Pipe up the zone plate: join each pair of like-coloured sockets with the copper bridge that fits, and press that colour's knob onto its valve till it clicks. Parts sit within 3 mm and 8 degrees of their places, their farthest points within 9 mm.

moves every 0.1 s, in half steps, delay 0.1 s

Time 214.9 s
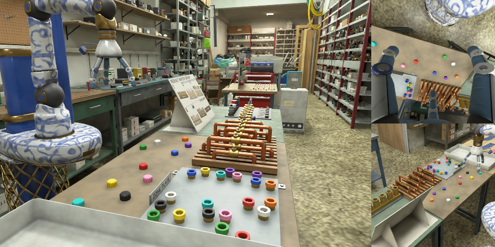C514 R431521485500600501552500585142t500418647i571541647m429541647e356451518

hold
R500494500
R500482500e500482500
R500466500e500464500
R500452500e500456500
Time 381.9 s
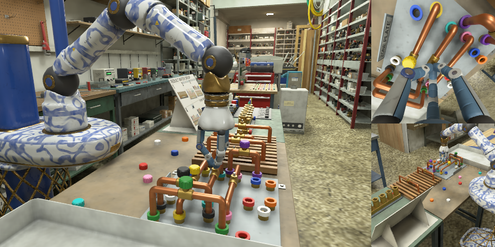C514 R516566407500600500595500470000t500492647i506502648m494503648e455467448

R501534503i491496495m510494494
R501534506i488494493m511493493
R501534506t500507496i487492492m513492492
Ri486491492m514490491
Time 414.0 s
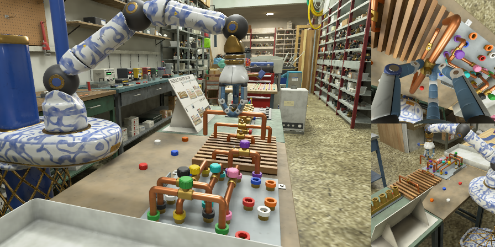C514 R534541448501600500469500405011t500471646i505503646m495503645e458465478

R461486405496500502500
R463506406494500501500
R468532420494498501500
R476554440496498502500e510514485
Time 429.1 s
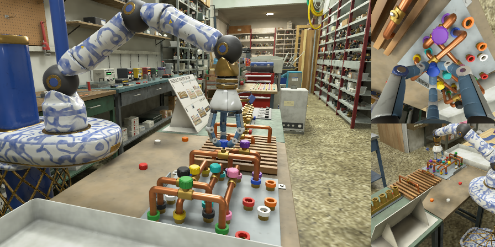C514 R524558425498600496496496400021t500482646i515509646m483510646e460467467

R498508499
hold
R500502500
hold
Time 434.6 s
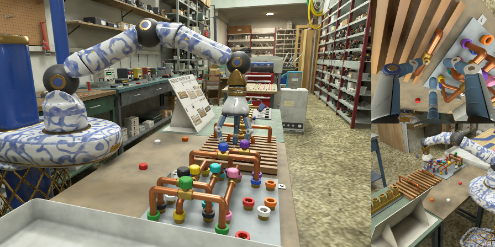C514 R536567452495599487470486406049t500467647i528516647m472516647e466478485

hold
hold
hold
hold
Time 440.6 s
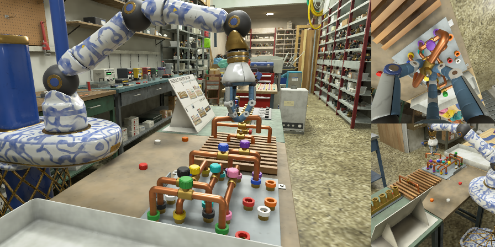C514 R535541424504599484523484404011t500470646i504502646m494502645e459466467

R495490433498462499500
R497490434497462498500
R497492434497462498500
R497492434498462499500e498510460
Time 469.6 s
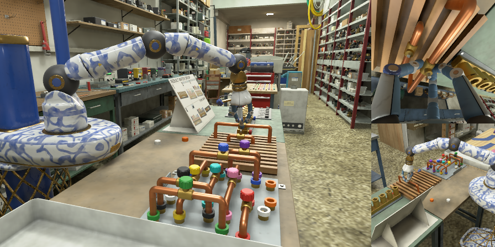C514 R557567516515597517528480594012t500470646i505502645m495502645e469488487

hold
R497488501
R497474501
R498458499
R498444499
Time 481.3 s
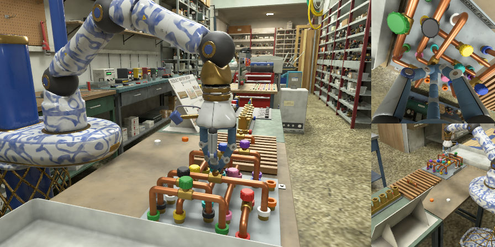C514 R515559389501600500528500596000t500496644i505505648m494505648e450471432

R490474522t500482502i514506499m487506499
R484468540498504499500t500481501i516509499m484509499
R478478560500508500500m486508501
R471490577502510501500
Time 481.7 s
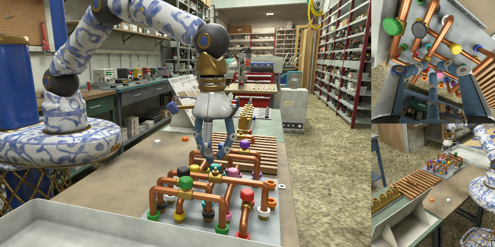C514 R512555395501600499531500595027t500477647i518510646m482510646e448465436

R465500593502510501500
R462508598502510501500
R463514599502512501500
R463518599502512501500
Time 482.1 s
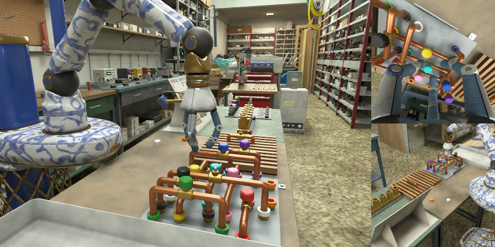C514 R504556417501600499540500592037t500474647i522513646m477513647e440451449

R462520598502512501500
R463520596500512500500
R464520597502510501500
R463520599502510501500
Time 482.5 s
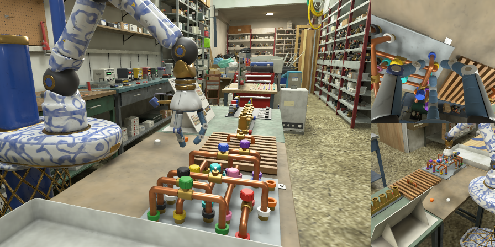C514 R496560438501600499547500588037t500474647i523513646m477513647e434445459

R463520599502512501500
R462518598502512501500
R463520596502512501500
R463520596502512501500
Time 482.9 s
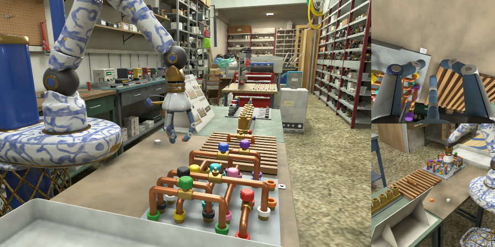C514 R489563456501600499554500584037t500474647i523513646m477513647e431443466

R463520599502510501500
R463520599502510501500
R464520597502512501500
R464520597502512501500e496500548
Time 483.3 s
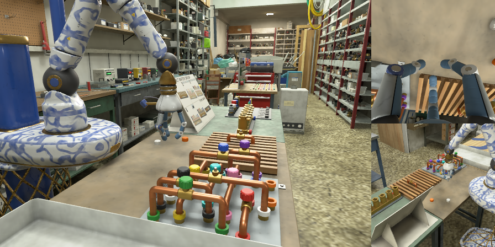C514 R480568480500600499562500578037t500474647i523513646m477513647e429441476

R462522598502512501500
R462524598500512500500
R463524596503512499500
R464524594503510499500
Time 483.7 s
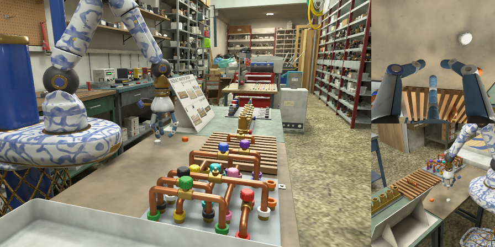C514 R473573499500600499568501573037t500474647i523513646m477513647e429442485

R468522585502510501500
R473520571502508501500
R482514551502506501500
R488508531
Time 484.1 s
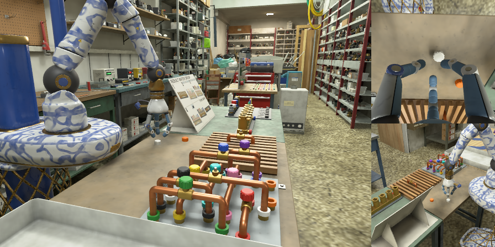C514 R467578516500600499573501568037t500474647i523513646m477513647e429445496

R495504514
R498500503501500498500
hold
hold
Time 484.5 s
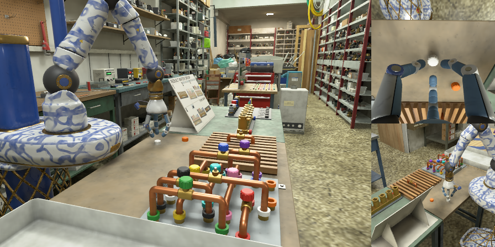C514 R466578518500600500574500568037t500474647i523513646m477513647e429445497

R501500498
hold
hold
hold
R500508500
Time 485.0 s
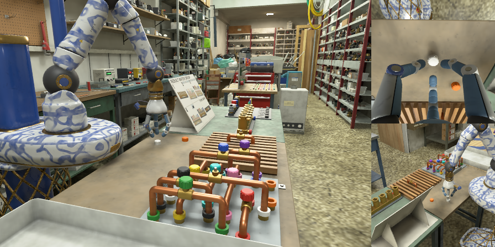C514 R466578518500600500574500568037t500474647i523513646m477513647e429445497

R499520502
R499530502502502501500
R499536502
R500530500500500500500
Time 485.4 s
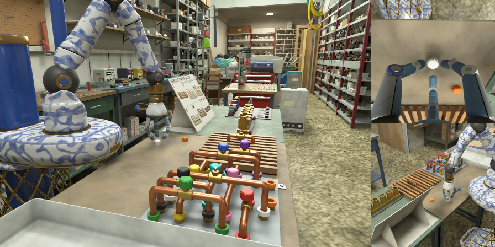C514 R466583518500600500574500567037t500474647i523513646m477513647e433448499

R500518500t500503500i498499500m503498500
R500510500t500505500i497498500m505497500
Rt500505500i497498500
R500502500t500505500i496498500m505497499
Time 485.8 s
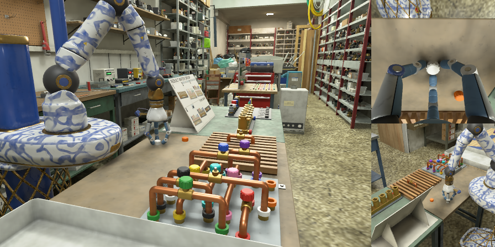C514 R466587518500600500574500567031t500477647i521512646m480511647e435450501

Rt500505500i496498500m505497499
Rt500505500i496498500m505497500
Rt500502499i497498499m503498499
Rt500508496i490494495m510494494
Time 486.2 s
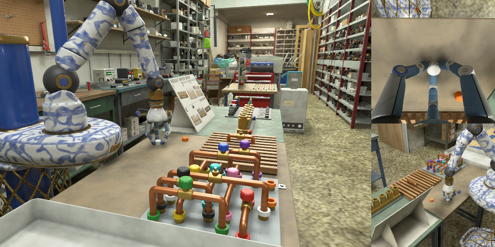C514 R466587518500600500574500567024t500481647i518511647m483510647e435450501

Rt500513493i483490490m517490489
Rt500514493i482489489m518490489
hold
hold
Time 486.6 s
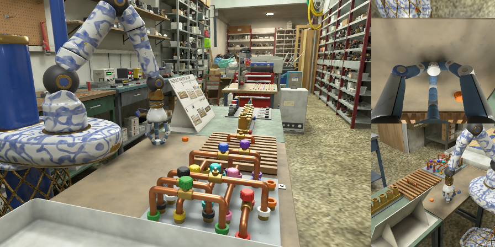C514 R466587518500600500574500567021t500482646i517510646m485508646e435450501

R500488500
R501474498
R501462491
R505454482
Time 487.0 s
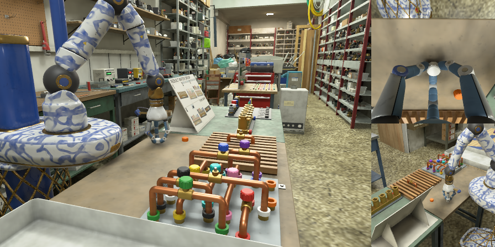C514 R466584518500600500574500567021t500482646i517510646m485508646e433448499

R517448458
R527448433
R533458413
R536470403
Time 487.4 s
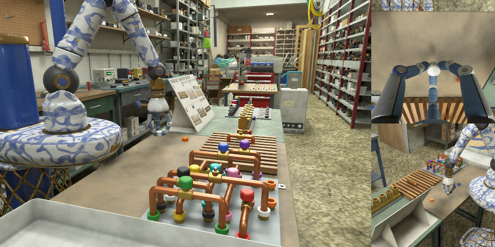C514 R470573508500600501574499567021t500482646i517510646m485508646e427442488

R538476400
R538478400
R539478398497500501500
R541478399
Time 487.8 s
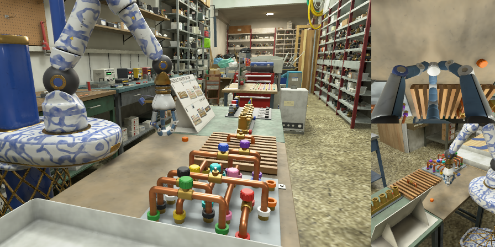C514 R477568489500600501574499567021t500482646i517510646m485508646e427440480

R539478398
R538478400
R538478400
R539480398
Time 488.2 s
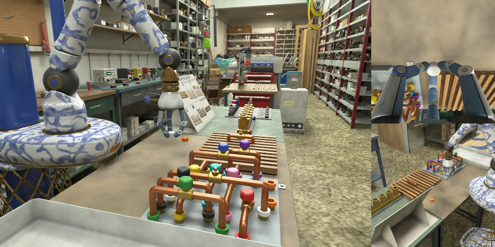C514 R485563467500600501574500568021t500482646i517510646m485508646e429441472

R539480398
R539478398
R538478400e525518471
R539478401
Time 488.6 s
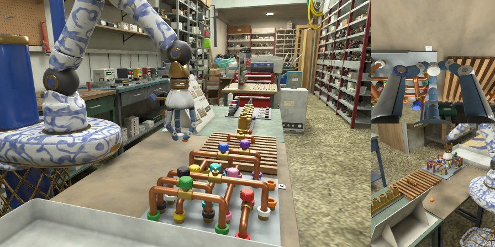C514 R495558442500600501574500568021t500482646i517510646m485508646e435445462

R539478401
R539478398
R538478400
R538478400
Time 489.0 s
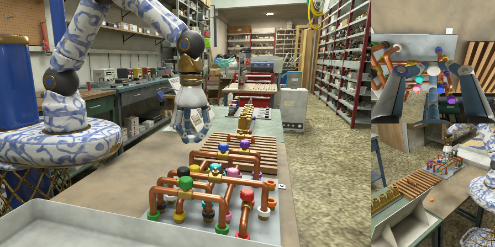C514 R502554423500600501574500568021t500482646i517510646m485508646e439449456

R538480400
R538484400
R537492409
R532500422t500514493i483490491m517492491
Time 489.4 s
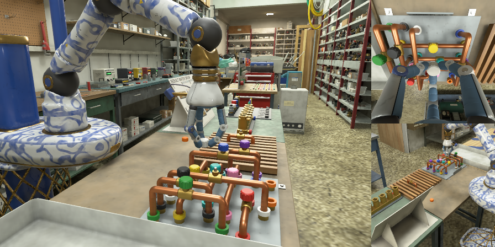C514 R511550399499600501574500568021t500482646i517510646m485508646e448462442

R520504446
R513506467
R506504485
hold
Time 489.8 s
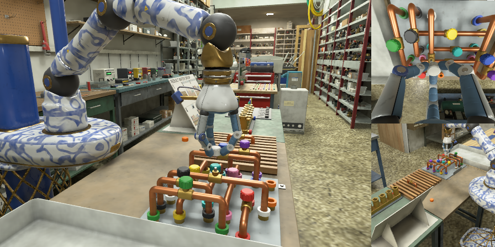C514 R515551389500600501574500568021t500483646i517510646m485509646e451469436

hold
hold
hold
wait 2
R499504497
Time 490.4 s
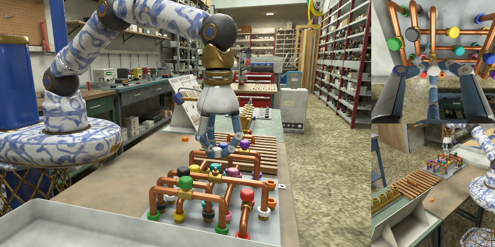C514 R515551389500600500574500568021t500483646i517510646m485509646e451469436

R498512496502500501500
R499522497
R499528497502500501500
R498524499
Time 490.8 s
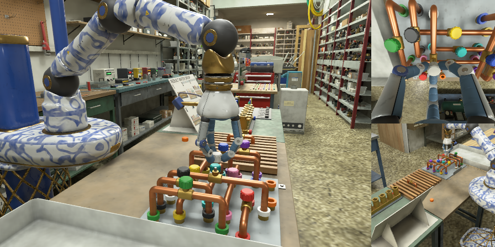C514 R515555388500600501574500568021t500483646i517510646m485509646e452470436

R500518500
R500514500
R500512500
R500510500i482489490m516490491
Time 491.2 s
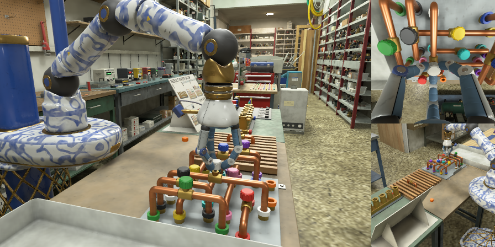C514 R515559388499600501574500568021t500483646i517510646m485509646e453472435

R500508500
hold
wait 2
R500500500t500507497i491494496m509495496
Rt500501500i499500500m501500500
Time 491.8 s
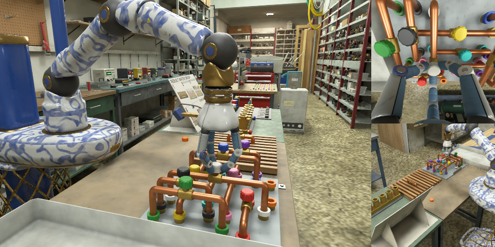C514 R515560388499600501574500568021t500482646i517510646m485509646e453473435

R501500503t500499500i501500500m499500500
Rt500499500i501501500m499501500
Rt500498499i502501499m499501499
R500500500t500498500i502501500m498501500
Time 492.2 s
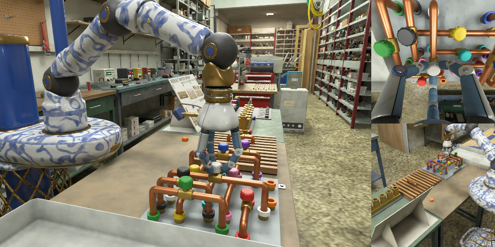C514 R515560388499600501574500568026t500480646i519511646m483510646e453473435

Rt500494500i504502500m495503500
hold
Rm496502500
hold
R500490500t500504500i497498500m503498500
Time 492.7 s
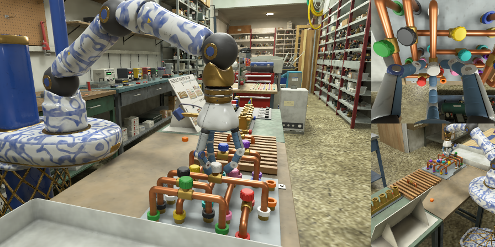C514 R515560388499600501574500568035t500474646i522513646m478512646e453473435

R500474500
R500468500t500504500
R500476500t500504500i497498500m504498500
R499488502t500504500i497498500
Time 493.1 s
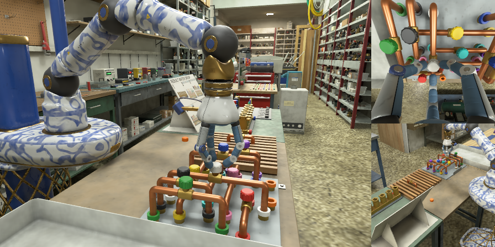C514 R515555388500600501574500568028t500478646i520511646m481511646e452471435

Rt500504500i497498500m504498500
Rt500504500i497498500m504498500
Rt500504500i497498500m504498500
Rt500504500i497498500m504498500
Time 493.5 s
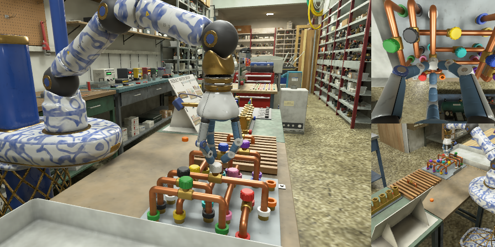C514 R515555388499600501574500568020t500483646i517509646m485509646e452471435

Rt500504500i497498500m504498500
Rt500504500i496498500m504498500
Rt500504500m504498500
Rt500504500i496498500m504498500
